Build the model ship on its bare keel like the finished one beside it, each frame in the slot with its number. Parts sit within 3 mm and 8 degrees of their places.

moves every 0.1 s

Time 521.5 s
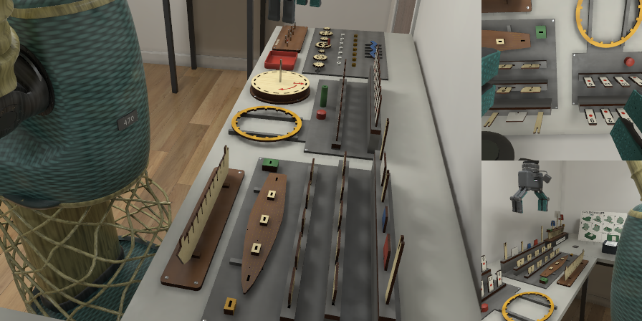C534 R524564472500600500552500586112e432477401

hold
B495500500
B482500500
B467500500
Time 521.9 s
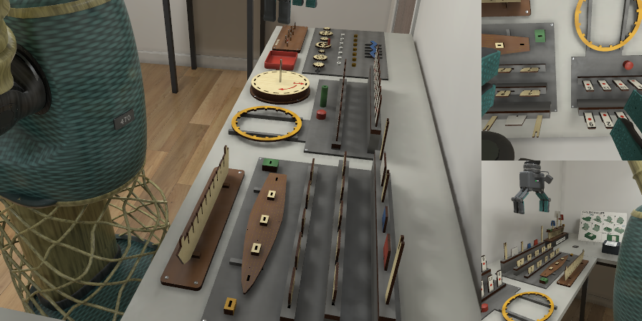C534 R520564474499600500552500586112e429477403

B457500500
B456500500
B464500500
B478500500
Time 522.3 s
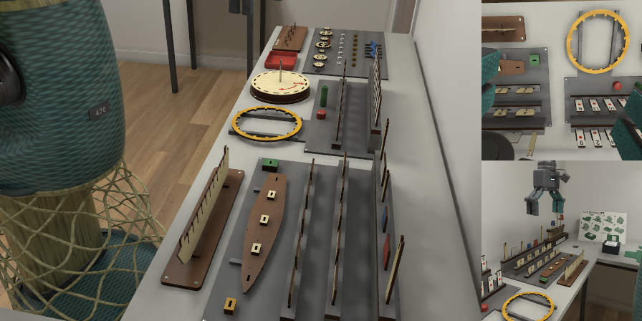C534 R505563484500600500552500586112e414477412

hold
hold
hold
hold
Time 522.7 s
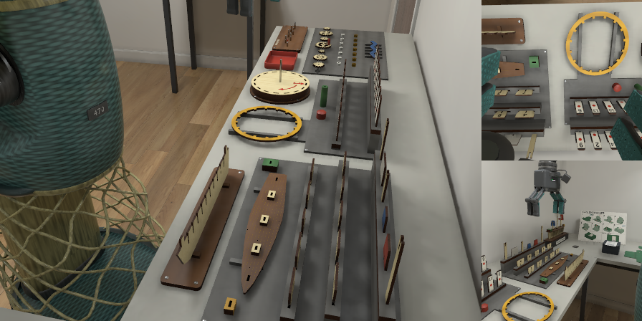C534 R504564484500600500552500586112e412477413

hold
hold
hold
hold
hold
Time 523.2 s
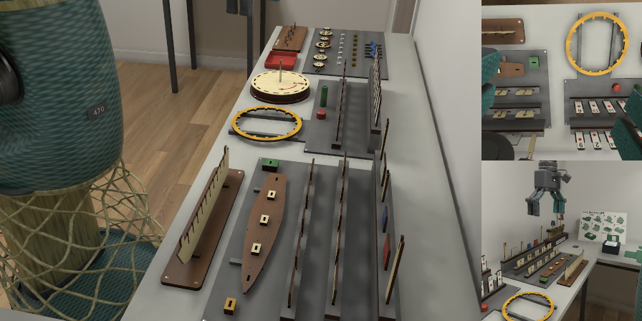C534 R504564484500600500552500586112e412477413

R500502491500502500500
R500504480500503500500
R500506468500505500500
R500508459500507500500e489503477
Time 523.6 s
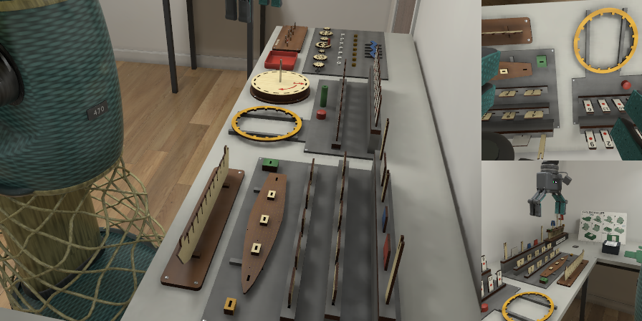C534 R504565478500600500554500584112e409477409

R500510450500509500500e486505472
R500511443500509500500e484505471
R499512441499509500500e484506472
R499512442499510500500e484506474
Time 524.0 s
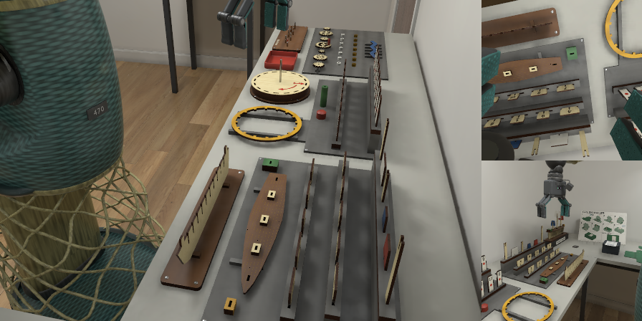C534 R504570452500600500566500575112e403480396

R500512443499510500500e485507476
R501511444499510500500e486507477
R500511447499509500500e488507479
R500510453499508500500e489506482
